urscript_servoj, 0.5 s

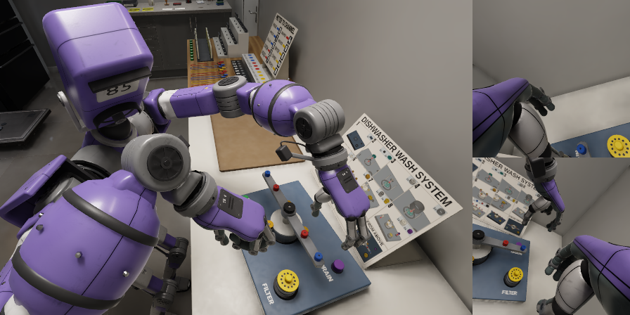R joints 152 70 -83 126 91 -94 56, 421 -239 332, 0 0 -100, 100 0 0, 39, tips 15 20 125, 24 74 126, 6 74 126, -10 40 66. L joints 133 -4 -85 50 97 -66 5, 604 -161 284, 0 0 -100, -63 78 0, 70, tips 15 -4 125, 24 -89 125, 6 -89 125, -10 -40 66. Torso joints 410. Base. Camera 439 -464 730, -8 74 -66, 99 10 -1
servoj([2.6463, 1.2159, -1.4547, 2.1926, 1.5929, -1.6358, 0.9737]) # right
rq_move(151) # right
set_thumb([0.015, 0.020, 0.125]) # right
set_index([0.024, 0.074, 0.126]) # right
set_middle([0.006, 0.074, 0.126]) # right
set_ring([-0.010, 0.040, 0.066]) # right
servoj([2.3293, -0.0669, -1.4787, 0.8651, 1.6851, -1.1541, 0.0789]) # left
rq_move(69) # left
set_thumb([0.015, -0.004, 0.125]) # left
set_index([0.024, -0.089, 0.125]) # left
set_middle([0.006, -0.089, 0.125]) # left
set_ring([-0.010, -0.040, 0.066]) # left
set_torso([0.410])
set_base([0.000, 0.000, 0.0000])

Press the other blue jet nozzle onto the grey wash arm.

halt
